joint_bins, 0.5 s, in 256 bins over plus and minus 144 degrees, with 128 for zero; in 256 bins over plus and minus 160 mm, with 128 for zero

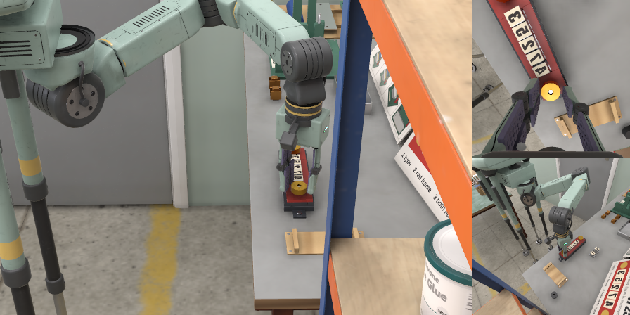R joints -39 105 83 112 73 91 46, 647 -146 839, 0 1 -100, 87 -50 -1, 35. Torso joints 556. Camera 421 -1228 1601, 8 84 -54, 99 -10 -1

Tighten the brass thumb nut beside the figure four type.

128 131 130 128 126 125 72 75 128
